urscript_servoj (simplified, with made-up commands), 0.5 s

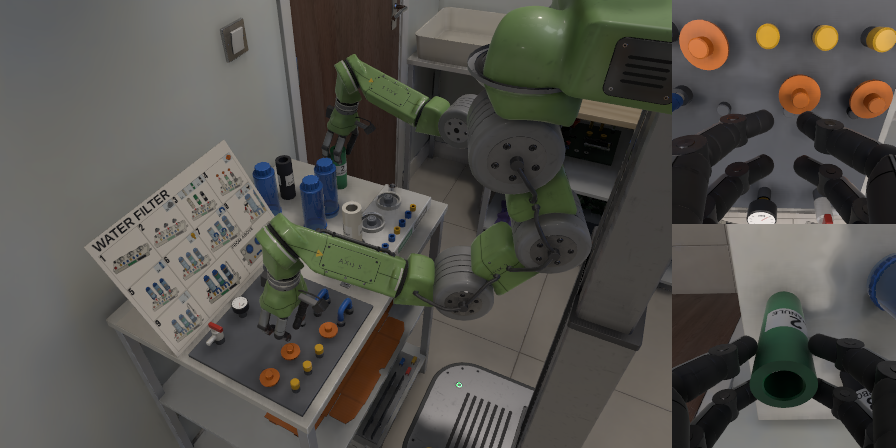R joints 6 6 48 51 143 114 47, 611 -245 114, 21 -1 -98, 0 100 0, 35, tips 18 -26 146, 18 25 146, -18 25 146, -18 -25 146. L joints 20 -27 53 82 48 -127 -64, 429 311 84, 14 0 -99, 1 100 0, 15, tips 18 16 147, 18 -15 147, -18 -15 146, -18 16 146. Torso joints 786. Base. Camera -12 793 912, 40 -64 -66, -87 -49 -5
right: servoj([0.0969, 0.0996, 0.8445, 0.8924, 2.5039, 1.9842, 0.8264])
right: rq_move(185)
right: set_thumb([0.018, -0.026, 0.146])
right: set_index([0.018, 0.025, 0.146])
right: set_middle([-0.018, 0.025, 0.146])
right: set_ring([-0.018, -0.025, 0.146])
left: servoj([0.3454, -0.4636, 0.9290, 1.4398, 0.8345, -2.2195, -1.1242])
left: rq_move(224)
left: set_thumb([0.018, 0.016, 0.147])
left: set_index([0.018, -0.015, 0.147])
left: set_middle([-0.018, -0.015, 0.146])
left: set_ring([-0.018, 0.016, 0.146])
set_torso([0.786])
set_base([0.000, 0.000, 0.0000])

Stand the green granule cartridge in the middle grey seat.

right: servoj([0.0963, 0.0992, 0.8460, 0.8927, 2.5027, 1.9862, 0.8260])
right: rq_move(232)
right: set_thumb([0.018, -0.015, 0.144])
right: set_index([0.018, 0.010, 0.143])
right: set_middle([-0.018, 0.010, 0.143])
right: set_ring([-0.018, -0.010, 0.143])
left: set_thumb([0.018, 0.017, 0.147])
left: set_index([0.018, -0.015, 0.146])
set_base([0.000, 0.000, 0.0003])
